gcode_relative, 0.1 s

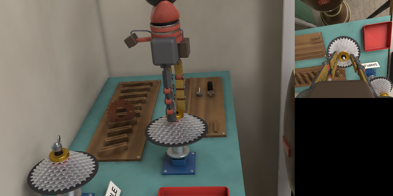R 471 42 152, -1 0 -100, 19 98 0, 45. Base. Camera 445 867 577, 9 -90 -43, -99 -4 -12

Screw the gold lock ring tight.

G91 G1 X0.0 Y0.0 Z0.0 A0.0 B0.0 C0.0 S5.8
